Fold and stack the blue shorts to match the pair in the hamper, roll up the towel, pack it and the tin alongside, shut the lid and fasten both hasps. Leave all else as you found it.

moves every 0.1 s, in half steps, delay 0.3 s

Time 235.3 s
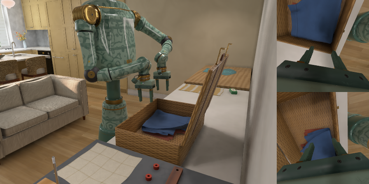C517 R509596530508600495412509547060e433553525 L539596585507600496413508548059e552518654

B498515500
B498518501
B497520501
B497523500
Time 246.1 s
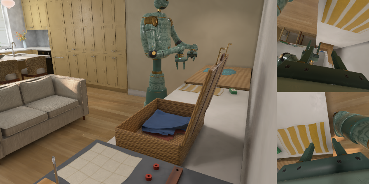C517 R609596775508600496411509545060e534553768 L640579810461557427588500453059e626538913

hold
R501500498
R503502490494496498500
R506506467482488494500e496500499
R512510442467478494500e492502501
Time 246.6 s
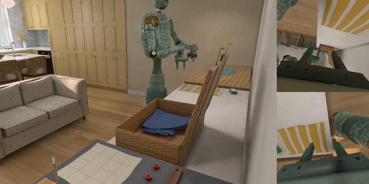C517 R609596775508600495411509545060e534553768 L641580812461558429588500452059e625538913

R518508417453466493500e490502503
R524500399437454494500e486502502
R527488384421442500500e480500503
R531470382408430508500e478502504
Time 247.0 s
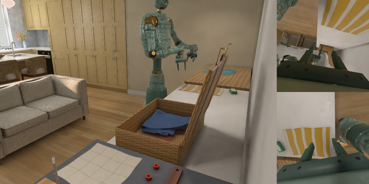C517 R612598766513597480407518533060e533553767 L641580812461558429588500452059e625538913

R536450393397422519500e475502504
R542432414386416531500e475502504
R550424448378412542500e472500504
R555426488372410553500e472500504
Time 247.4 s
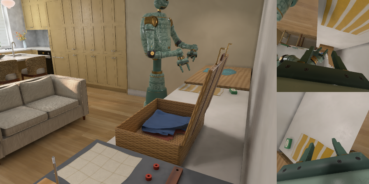C517 R618594742530573439405519477060e530553768 L641580812461558429588500452059e625538913

R552442523368414563500e471498499
R545468540365418570500e469496488
R532502551364422575500e469494478
R521534557370428574500e470494476
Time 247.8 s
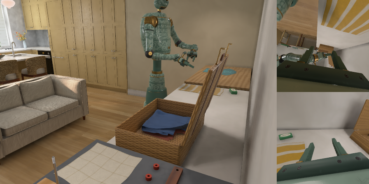C517 R629579734561523424441448438060e525554769 L641580812461558429588500452059e625538913

R504562560381434569500e473492476
R490576555394440561500e476492475
R481578543410448553500e481492479
R476570530430460543500
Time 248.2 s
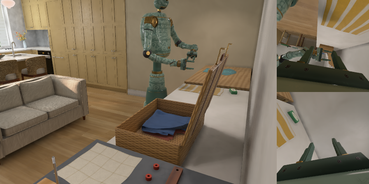C517 R635582745589503455504400503060e519553766 L641580812461558429588500452059e625538913

R477556518449470532500
R485536511470482521500
R494516505489492509500
hold
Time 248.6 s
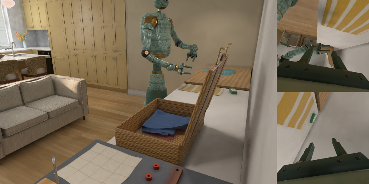C517 R631597753597516481525427564060e515551762 L641580812461558429588500452059e625538913

hold
hold
R500496497497500500500
R502490497491498499500
R506480495481494496500
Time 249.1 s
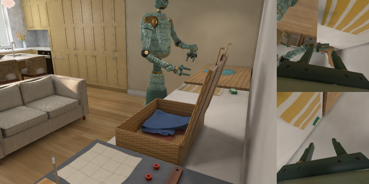C517 R630600754597521485525435571060e514551761 L641580812461558429588500452059e625538913

R511468491467492494500
R514458491455490490500
R517448490445488487500
R519438494433484484500e506496482
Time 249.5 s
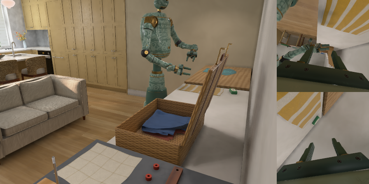C517 R631598753597519485523440576060e514551760 L641580812461558429588500452059e625538913

R518428498422482481500
R516422505416482479500
R515418513409480476500
R511418525402480471500e508490471
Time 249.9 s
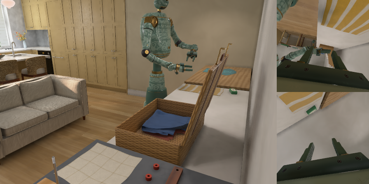C517 R634587751599504490511473596060e515550757 L641580812461558429588500452059e625538913

R506424536396478467500e509490474
R499430546393476464500e509488470
R490440552389474462500e509484464
R482456556387472458500e509482464
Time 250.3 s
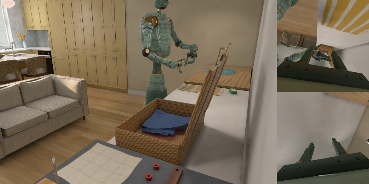C517 R637571754599485507499537593060e517548751 L641580812461558429588500452059e625538913

R475474558390470455500e510482465
R470492555392468454500e510482465
R465508549394466455500e509482464
R461524536400466457500e507480466
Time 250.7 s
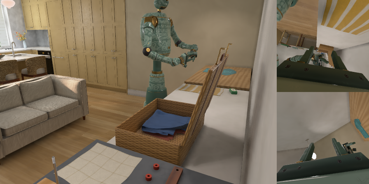C517 R635558764589477540507592537060e518545744 L641580812461558429588500452059e625538913

R461536523404464458500e508480469
R460542511409462462500e508480471
R464548496416462466500e507480473
R467550484422464471500e506480475
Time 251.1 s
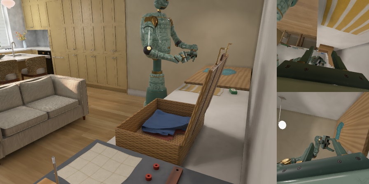C517 R628560774570494571539587469060e520541737 L641580812461558429588500452059e625538913

R470548476429466476500e505482476
R474542471438470480500e502484480
R477536466447472484500e503486482
R482530467457476488500e503488485
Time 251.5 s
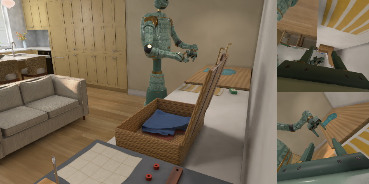C517 R621569774552526581569543442060e521537732 L641580812461558429588500452059e625538913

R487522471467482491500e503490490
R490516480476486492500e500494493
R494510488485492497500e501496496
R496504495493496500500
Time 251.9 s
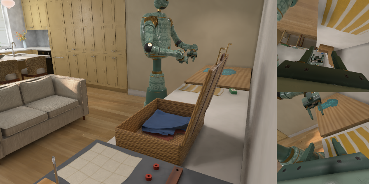C517 R616578767542551575584509447060e522535728 L641580812461558429588500452059e625538913

hold
R500500500
hold
hold
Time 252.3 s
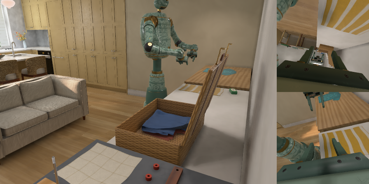C517 R615580764539559571588500452060e522534727 L641580812461558429588500452059e625538913

hold
hold
R499498502
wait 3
R500504500 L500502500
R500512500e500506493 L500510500e510504503
R499522502e501514488 L500522500e516510505
R500532500e501524486 L500532500e518522506
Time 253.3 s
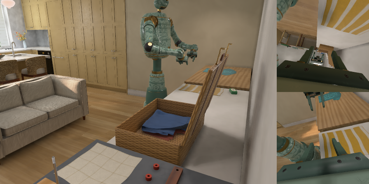C517 R615580764539559571588500452060e522533727 L641580812461558429588500452059e625538913

R500540500e501530488 L500540500e514530505
R500548500e501536491 L499550502e510536503
R500550500e502538494 L499550502e510536500
R500550500e502538494 L500550500e510538500
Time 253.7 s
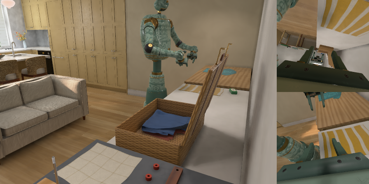C517 R615586765539559571588500452060e522536725 L641586812461558429588500452059e628540914

R498546499e500538493 L500544500e509538501
R498542499e500538493 L500542500e509538501
R499542502e502538494 L500542500e507538500
R499540502e502538494 L499542502e506538502
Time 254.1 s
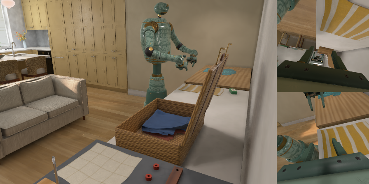C517 R615597765539559571588500452060e523544724 L641597812461558429588500452059e630548914

R500542500e501538496 L499542502e506538502
R500540500e501538496 L500540500e507538500
R500540500e500538493 L500538500e507538500
R500540500e500538493 L500540500e509538501
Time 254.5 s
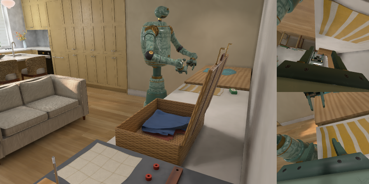C517 R615605765539559571588500452060e523552722 L641606812461558429588500452059e631556915

R499542502e502540494 L499544502e509540501
R499542502e502540494 L499542502e507540500
R500540500e502538494 L500540500e507538500
R500540500e502538494 L500540500e507538500
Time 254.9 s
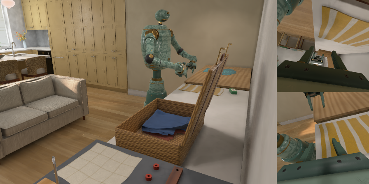C517 R615615765539559571588500452060e524560721 L641615812461558429588500452059e633564915

R500540500e502538494 L500540500e507538500
R500540500e500538493 L499540502e509538501
R500540500e501538491 L500540500e509538501
R500540500e501538491 L500540500e510538500
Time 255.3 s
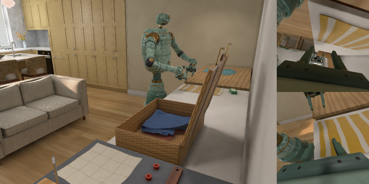C517 R615623765539559571588500452060e524569720 L641623812461558429588500452059e634572916

R500536500e500536490 L500536500e510536503
R500528500e499532487 L500528500e514532505
R500518500e500520490 L497518500e512520504
R500506500e499506494 Le506506502
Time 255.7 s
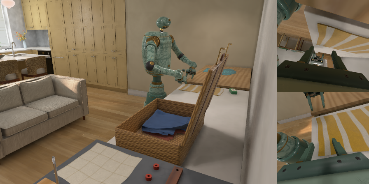C517 R615632765539559571588500452060e524577718 L641632812461558429588500452059e636580916

L500498500
hold
hold
L500502500
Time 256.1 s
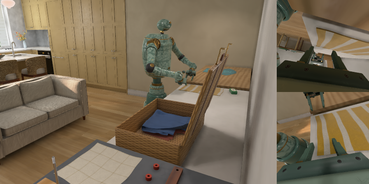C517 R615635764539559571588500452060e524581716 L641635812461558429588500452059e638584917

hold
R500508503 L498508496
R504518505500500500497 L497518493501500498497
R509526509 L497526490
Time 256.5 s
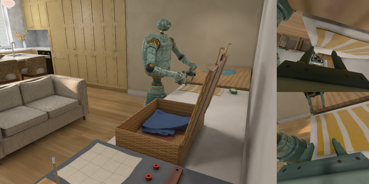C517 R615635764539559571588500452060e525581716 L641635812461558429588500452059e638584917

R509528509 L498530489
R509530509 L497530488
R509530509 L497530488
R509526509 L497526490
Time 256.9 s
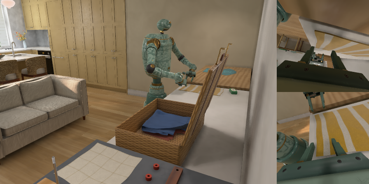C517 R616639766538559571588500452057e526583718 L640639810462559429588500452056e638586915

R505520506 L497522493
R502512504500502500497 L498512496
R499504502500502500497
R500500500 L500500500
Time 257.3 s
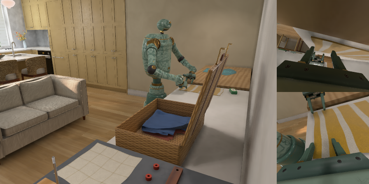C517 R618645767538559571588500452057e529586721 L640645808461559429588500452056e637589911

hold
hold
hold
L500500500
R500502500 L500502500
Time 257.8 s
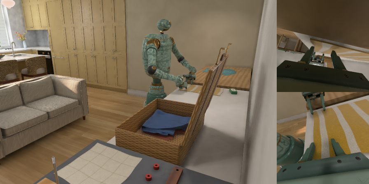C517 R618646768539559571588500452054e529587722 L640646807462559429588500452056e636590910

R500504500 L500504500
R500506500 L499506502
R499506502 L499506502
R499504502 L500506500
R500504500 L500504500
R498504499 L500504500500502500497
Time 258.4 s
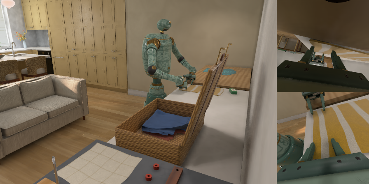C517 R618647768539559571588500452054e529587722 L640647807462559429588500452056e636590910

R498504499 L500504500
R500506500 L498506499
hold
hold
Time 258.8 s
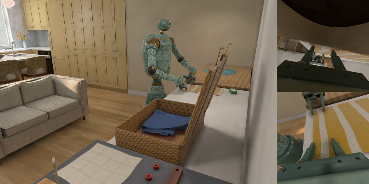C517 R618647768539558571588500452054e529588722 L640648807461559429588500452053e636590909

R500504500
L499504502
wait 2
R500504500499500502495 L499506502502500501495
hold
R499504502499500502497 L500504500503500500497
